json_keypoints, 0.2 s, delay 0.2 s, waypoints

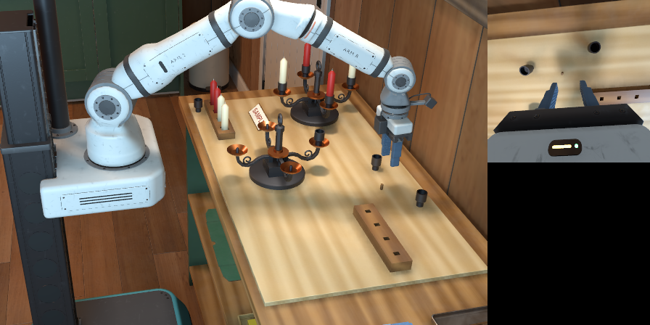R 724 -189 125, 5 1 -100, 1 -100 -1, 43. Base. Camera -6 -1535 998, 22 83 -52, 97 -24 3
{"arm": {"points": [717.0, -190.0, 245.1, 723.4, -157.7, 125.4, 723.7, -221.0, 125.1]}, "base": [0.0, 0.0, 0.000]}

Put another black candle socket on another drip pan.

{"arm": {"points": [771.1, -249.7, 209.9, 780.7, -218.0, 90.3, 781.1, -281.3, 90.3]}}
